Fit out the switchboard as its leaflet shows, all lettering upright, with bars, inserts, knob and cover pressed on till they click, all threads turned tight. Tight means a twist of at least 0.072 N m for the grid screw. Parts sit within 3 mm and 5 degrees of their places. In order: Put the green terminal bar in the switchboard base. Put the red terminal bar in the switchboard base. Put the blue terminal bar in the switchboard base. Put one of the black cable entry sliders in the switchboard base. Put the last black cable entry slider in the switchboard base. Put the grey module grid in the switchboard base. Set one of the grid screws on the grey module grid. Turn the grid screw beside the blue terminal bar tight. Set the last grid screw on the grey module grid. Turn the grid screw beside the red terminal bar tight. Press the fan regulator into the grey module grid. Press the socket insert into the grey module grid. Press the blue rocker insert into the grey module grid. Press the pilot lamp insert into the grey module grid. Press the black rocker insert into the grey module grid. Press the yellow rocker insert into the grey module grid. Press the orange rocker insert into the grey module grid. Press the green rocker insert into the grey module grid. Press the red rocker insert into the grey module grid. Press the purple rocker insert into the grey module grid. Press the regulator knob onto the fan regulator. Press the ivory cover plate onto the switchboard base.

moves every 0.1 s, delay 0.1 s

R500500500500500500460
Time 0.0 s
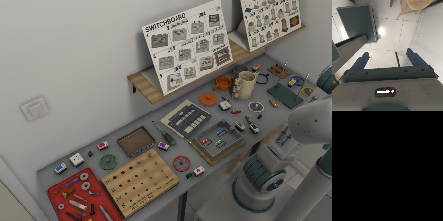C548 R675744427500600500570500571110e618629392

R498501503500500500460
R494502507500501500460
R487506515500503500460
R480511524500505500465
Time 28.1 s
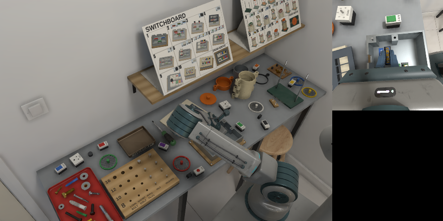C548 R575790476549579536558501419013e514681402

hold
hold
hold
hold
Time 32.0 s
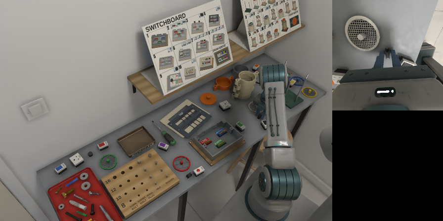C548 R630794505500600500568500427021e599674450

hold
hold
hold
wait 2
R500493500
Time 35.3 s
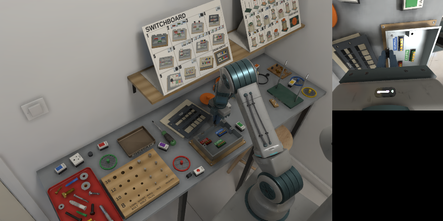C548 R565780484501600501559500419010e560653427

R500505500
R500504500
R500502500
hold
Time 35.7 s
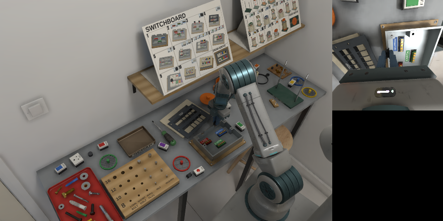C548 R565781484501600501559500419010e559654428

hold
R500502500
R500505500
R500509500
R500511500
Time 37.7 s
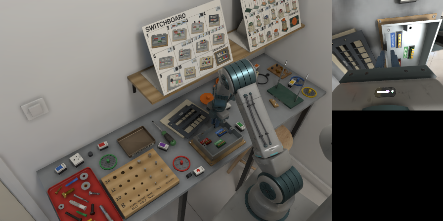C548 R562780478500600501559500419016e558651424

R470497441
R470498439
R470499439499501500500
R469500440
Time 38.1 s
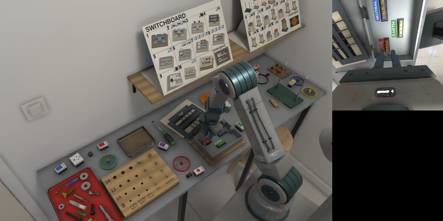C548 R550778455500600501559501419020e553644410

R468502440
R468505440
R468508442
R471515449
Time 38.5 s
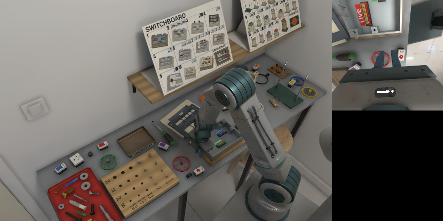C548 R537779432500600501558500419020e547640396

R476520458499500500500
R485521474
R493518488
R498510497
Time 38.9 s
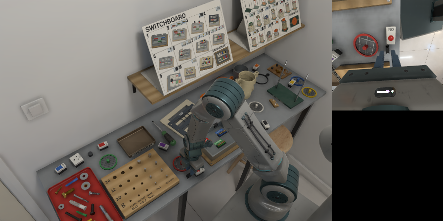C548 R527786415501600500558500419020e539644390

hold
hold
R500500500
hold
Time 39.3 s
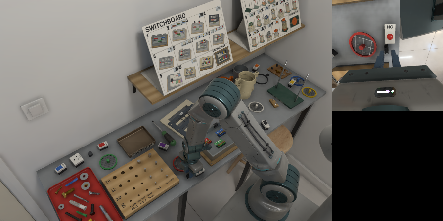C548 R527789414500600500558500419020e538645393

hold
hold
R501501502500500501500
R501504504500499501500
R501509504
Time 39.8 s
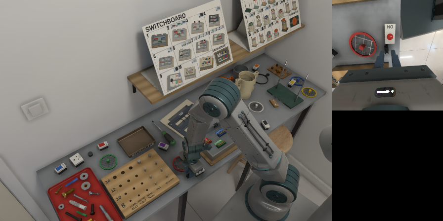C548 R527789414500600500558500419020e538645394

R500512502
R500512501501500500500
R500508501
R500504500
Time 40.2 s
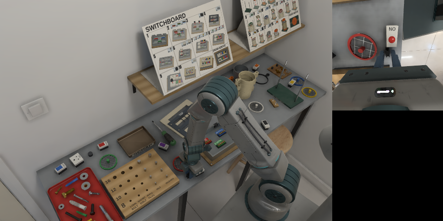C548 R527793415500600501559501419020e537648399

R500501500
hold
R501500500500500500480
R500500500
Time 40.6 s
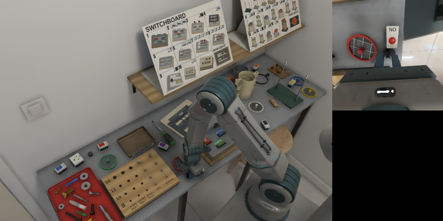C548 R527794415499600501559501419020e537649400

hold
hold
hold
hold
R500494500
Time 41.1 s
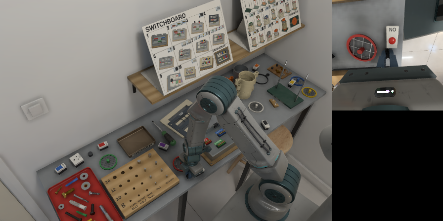C548 R527794415500600501559501419010e537649400

R500486501
R499476505
R499469511
R501469524
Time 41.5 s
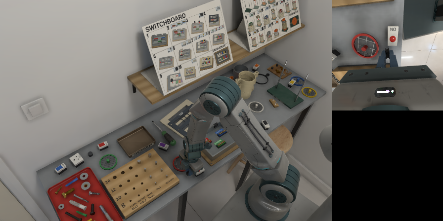C548 R527788416499600501559501419010e538646395

R505473536
R513481548
R519486555
R524491558
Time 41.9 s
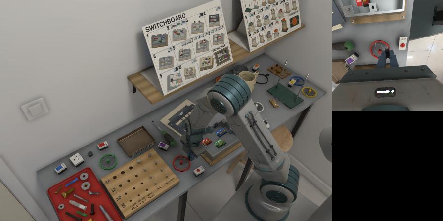C548 R530778432499600501559501419010e543641392

R525494558
R526497557
R525500556
R522503551
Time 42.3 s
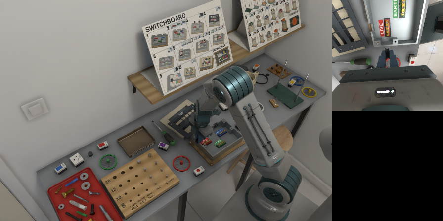C548 R541775455500600501559501419010e548643404

R517506544
R510508530
R505509517
R501506506
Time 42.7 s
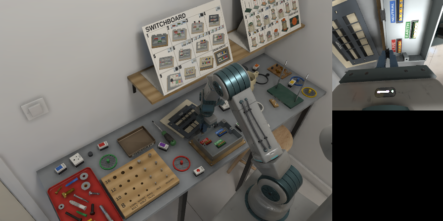C548 R547778470500600500559501419010e550649415

R500503501
hold
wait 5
R500500499
R500502499
